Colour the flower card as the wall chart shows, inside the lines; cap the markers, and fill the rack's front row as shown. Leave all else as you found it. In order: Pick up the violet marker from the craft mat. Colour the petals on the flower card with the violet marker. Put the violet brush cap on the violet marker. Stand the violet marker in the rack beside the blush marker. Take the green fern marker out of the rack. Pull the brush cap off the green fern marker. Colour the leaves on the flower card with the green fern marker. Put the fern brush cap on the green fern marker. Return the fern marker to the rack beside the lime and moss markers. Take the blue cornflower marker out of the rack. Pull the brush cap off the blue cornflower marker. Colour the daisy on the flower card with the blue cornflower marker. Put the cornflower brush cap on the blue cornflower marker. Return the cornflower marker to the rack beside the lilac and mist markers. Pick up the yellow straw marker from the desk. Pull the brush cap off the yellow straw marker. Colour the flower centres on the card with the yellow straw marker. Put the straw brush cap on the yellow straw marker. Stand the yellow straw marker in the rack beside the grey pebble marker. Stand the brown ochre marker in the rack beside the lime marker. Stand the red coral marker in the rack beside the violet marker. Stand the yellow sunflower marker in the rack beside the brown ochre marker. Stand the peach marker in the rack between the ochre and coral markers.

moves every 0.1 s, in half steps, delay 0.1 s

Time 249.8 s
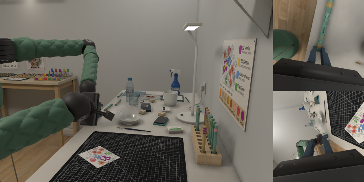C513 R464564443516535592494594466028e364560307 L437613528502598517599500487015e410507631

hold
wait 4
R496492487 L497490500
R493488476 L499484499
R491484466 L500474497500496500500
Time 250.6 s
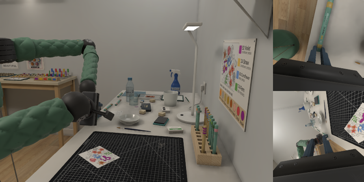C513 R464563441516535592494594466028e363560306 L437611528502598517599500487015e410507631

R491484463 L503468494499490499500
R491486469 L505464489494480497500e501486499
R494490480 L510466481491468497500
R497496494 L514470474490456496500
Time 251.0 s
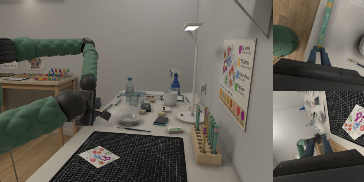C513 R463561435516535592494594466028e359559303 L438606526502599515600498498015e409505632

R500500506 L518476470489448497500
R499500507 L521478467486442497500
L519480466486440497500e514502486
L519480466487440499500e515496487
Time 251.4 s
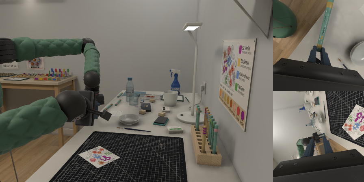C513 R463561436516535592494594466028e359559303 L443601519500600505590498543015e410505631

L519478466487440502500
L521478464487440502500
L519480466489440503500
L521478467487438504500
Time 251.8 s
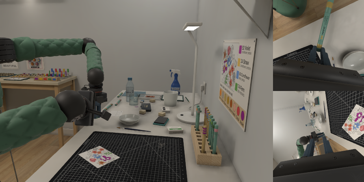C513 R463561436516535592494594466028e359559303 L447597512498600496567504574015e411505630

L521478467486440506500e513502487
L518480467487442507500e515500484
L521478464487440510500e518500481
L521478464489440512500
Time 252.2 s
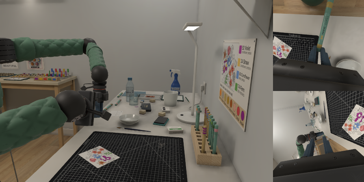C513 R463561436516535592494594466028e359559303 L453593504497599485522516596015e413505628

L521478467490442513500
L521480467489440514500
L519478466488440516500e515506484
L518478467489442517500e517498483
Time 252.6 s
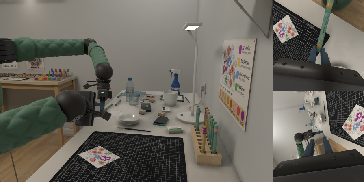C513 R463561436516535592494594466028e359559303 L457589498495597476482522596015e415506626

L519476466490442519500
L519478466489442520500
L521480467490444521500
L521478467489444523500
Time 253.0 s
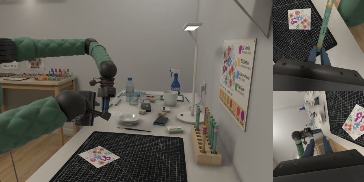C513 R463561436516535592494594466028e359559303 L462585491494594466440523577015e417506624

L519476466491444524500e519502477
L521478467492446526500e521496476
L519478466492448526500e521498476
L516476463491452524500
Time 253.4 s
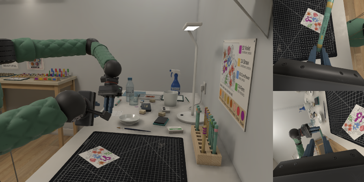C513 R463561436516535592494594466028e359559303 L467581484492590457411513544015e420506621

L509478462492460520500
L505478460495472514500
L501480462497484509500
L498486470499492504500
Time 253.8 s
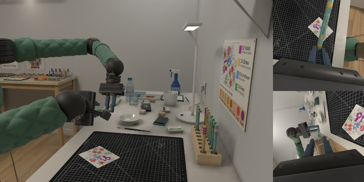C513 R463561436516535592494594466028e359559303 L469576475492587451402501519015e423505617

L497490480
L496494490
hold
hold
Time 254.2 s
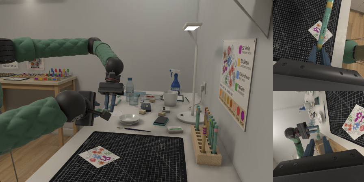C513 R463561436516534592494594466028e359559303 L469575471492586450401500517015e426504614

hold
hold
L497496500
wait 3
R499498507
R499500513
R500504523 L499496501
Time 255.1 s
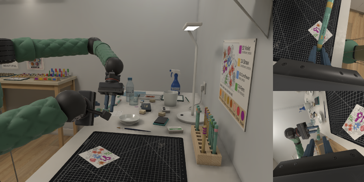C513 R463561437516534592494594466028e360559304 L469575471492587451401500517015e426504614

R503510534e527510524
R506514545e536512529
R507516554e539518535 L497498500
R508518555e539518535
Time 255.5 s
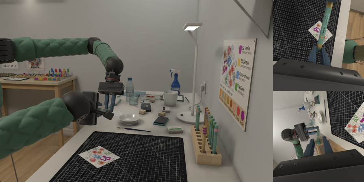C513 R464564445516534593494594466028e364560307 L469575472492587451401500517015e425504614

R507514551e536516535
R504512540e529518531
R502508530e523510522
R500504517
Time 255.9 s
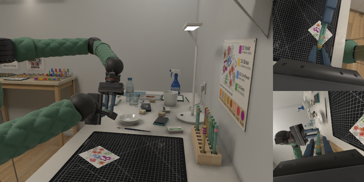C513 R466568455516534593494594466028e371563313 L469575472492586450401500517015e426504614

R500500508
hold
hold
R497496500500500500472
hold
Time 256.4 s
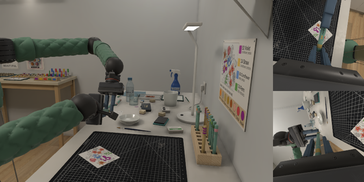C513 R466569457516535592494594466028e372563314 L469575472492586450401500517015e425504614

hold
hold
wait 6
R497498497
hold
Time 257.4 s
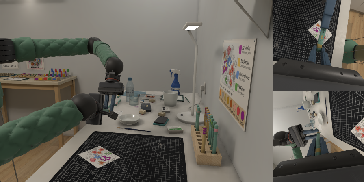C513 R466568457516535592494594466012e372563314 L469575472492586450401500517015e426504614

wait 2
R499496496 L497496503
R497496494 L499498504
R497494489 L500500508
R495492485 L500500511
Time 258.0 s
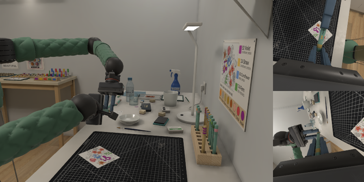C513 R466569457516534593494594466012e372563314 L469575472492586450401500517015e425504614

R495490479 L500502517
R495492485 L499500513
R496494487 L500502511
R495492485 L502502513
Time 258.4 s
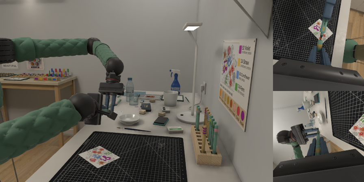C513 R466567453516535592494594466012e370562312 L469576475492586450401500517015e424505616

R496492487 L502502513
R496492490 L499500510
R497494494 L499498504
L499498501
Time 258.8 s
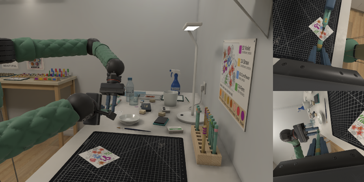C513 R465566451516535592494594466012e369562311 L470577477492586450401500517015e423506618

hold
hold
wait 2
R497502497494500500500 L494506492496500501500
R500508494486498500500 L491518483490500502500e508518491
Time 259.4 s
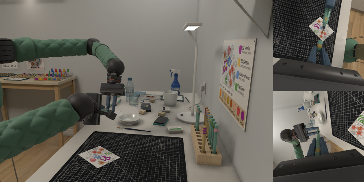C513 R465567451516535592494594465012e369562311 L470577477492586450401500517015e422506618

R503516491473498505500 L487536473482500502500
R503526489462500508500 L482552464473500505500
R504532484453500508500 L477568455466500506500
R505536480445500508500 L475574448461500506500
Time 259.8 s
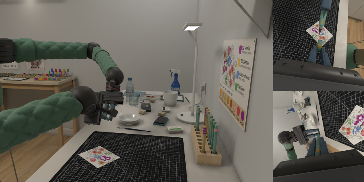C513 R466572449514555583491584446012e373553310 L467587471489577438401500517015e423513618

R507538479441500510500e564424526 L475574445463498506500
R505536477441500510500e567426534 L478566451470498505500e502594477
R504532476442500511500e567434543 L481554456479500502500e505574474
R505530474444502509500e565442551 L487538465486500500500e508558472
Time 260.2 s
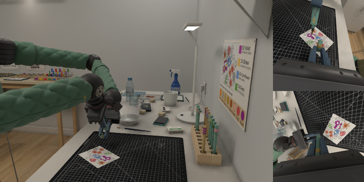C513 R468581444508587548486549414012e388533316 L462603459486558420401500517015e422536615

R504532476444500509500e565450557 L491524475
R504532476446500509500e562454560 L494514483
R502526480455500506500e553468557 L497504492
R501522484465500505500
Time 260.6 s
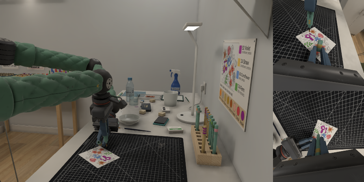C513 R469588439502599515483515403012e397524324 L461608455486556418401500517015e423539612

R500518489477500503500
R498512493487498502500 L497496497500500500500
R497506497
R497500500500500500500
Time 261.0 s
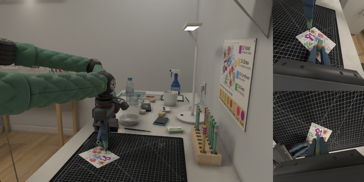C513 R470592437500600500484500401012e403521331 L461608455486556418401500517015e423540612

hold
hold
hold
R497500500 L497502500
R493502502 L497508500
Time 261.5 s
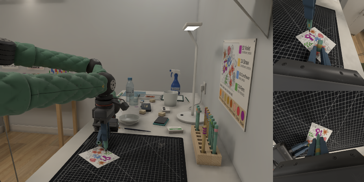C513 R470592438500600500484500401012e403521331 L461608455486556418401500517015e423540612

R490506502 L499512499
R489510503 L499512499
R487510504 L499508499
R486510506 L499502499
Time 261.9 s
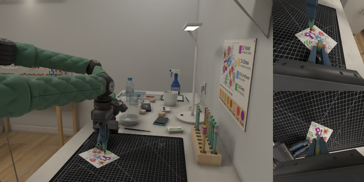C513 R468594438500600500483500401012e403522331 L461611455486556418401500517015e423541612

R487508504 L499502499
R492506503
hold
hold
